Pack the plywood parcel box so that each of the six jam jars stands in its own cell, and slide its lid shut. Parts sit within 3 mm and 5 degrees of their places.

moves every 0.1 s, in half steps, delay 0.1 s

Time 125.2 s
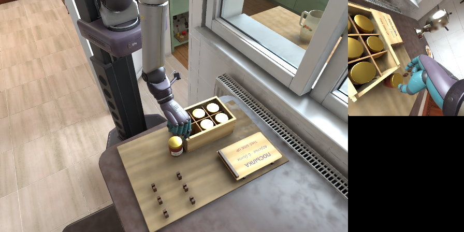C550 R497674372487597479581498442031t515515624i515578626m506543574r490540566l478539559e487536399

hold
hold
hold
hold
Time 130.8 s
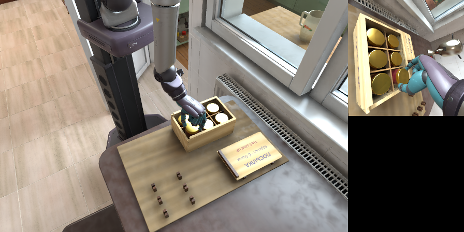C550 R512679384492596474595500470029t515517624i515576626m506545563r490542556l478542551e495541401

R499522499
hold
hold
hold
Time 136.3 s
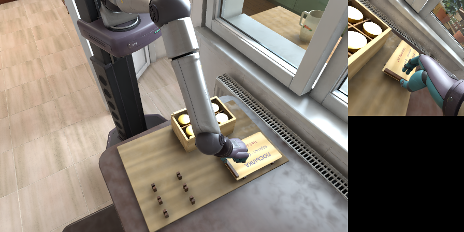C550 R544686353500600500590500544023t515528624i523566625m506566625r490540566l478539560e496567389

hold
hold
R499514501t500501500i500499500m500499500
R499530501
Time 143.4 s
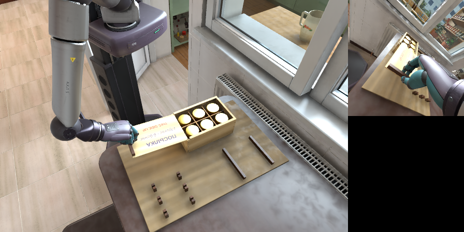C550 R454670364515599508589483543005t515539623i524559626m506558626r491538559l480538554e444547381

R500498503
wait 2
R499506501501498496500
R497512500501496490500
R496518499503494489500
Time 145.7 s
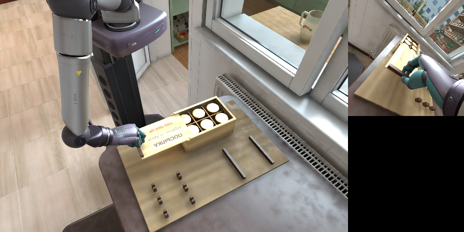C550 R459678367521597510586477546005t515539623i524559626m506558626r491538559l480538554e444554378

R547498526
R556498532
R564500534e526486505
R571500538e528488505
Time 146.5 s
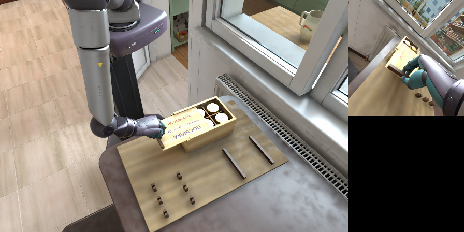C550 R481678377521597510586477546005t515539623i524559626m506558626r491538559l480538554e454550380

R578498543
R576498540
R563498533
R547498526
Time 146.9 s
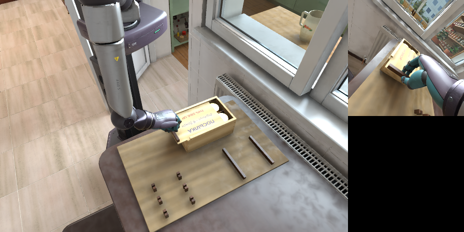C550 R493678383521597510586477546005t515539623i523559626m506558626r491538559l480538554e459549381

R529500517
R519500512
hold
hold
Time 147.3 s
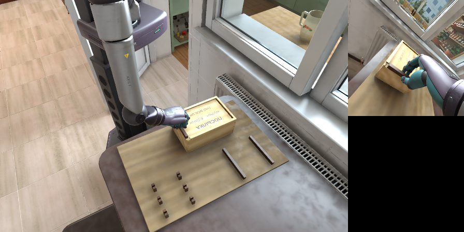C550 R500678386521597510586477546005t515539623i524559626m506558626r491538559l480538554e462548382

hold
Rt501513495i499494498m500493497l499500500
Rt500501500i500499500m500499500l500500501
Rt500498500i500502500m500502500l501500500
Rt500496500i500504500m500504500l501500500
Rt500493500i500508499m500507499r500500502l500500501
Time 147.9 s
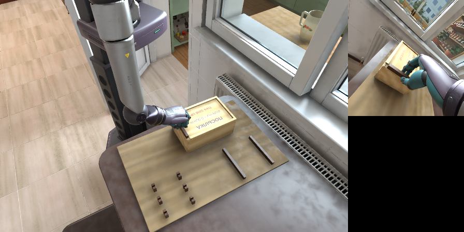C550 R500678386521597510586477546010t515535624i524561626m506560626r491538559l480538554e462548382

Rt500492500i500506499r500501504l500500502
Ri500503500m500503500r500500503
Rt500497501r499502504l500501503
R499490501i500499500l500501503
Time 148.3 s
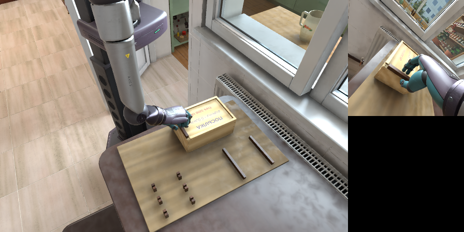C550 R500678386521597510586477546023t515528624i524566626m506566626r491539563l479538557e462548382

R499474501r500501503
R494452500t500501500
R487430496r500500501l500500501e489440531
R477418492e484432537
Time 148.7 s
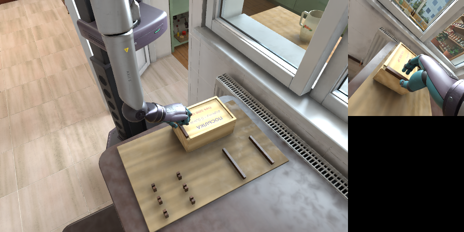C550 R500671386521597510586477546022t515528625i524565625m506565626r490540566l479539559e462542385

R469414486
R469424486
R473440488
R482460493
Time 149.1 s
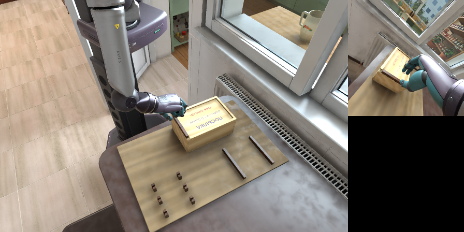C550 R495659384521597509586477546022t515528625i524565625m506565626r490540566l479539560e459533390

hold
hold
hold
hold
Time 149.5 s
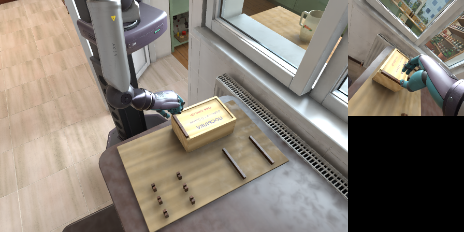C550 R493655383521597510586477546022t515528624i524565625m506565626r490540566l479539560e459530393

hold
hold
hold
hold
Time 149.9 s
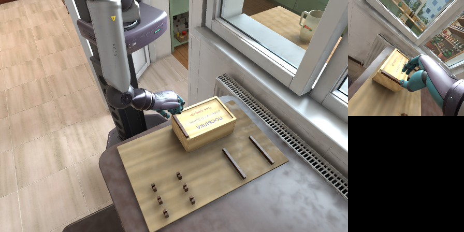C550 R493655383521597510586477546022t515528624i524565625m506565626r490540566l479539560e459530393

hold
hold
hold
hold
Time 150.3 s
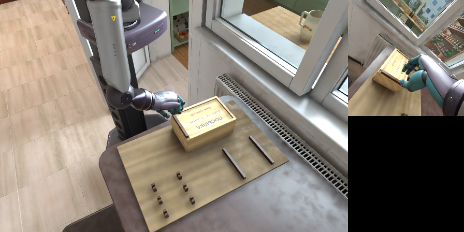C550 R493656383521597510586477546022t515528624i524565625m506565626r490540566l479539560e459530393

done
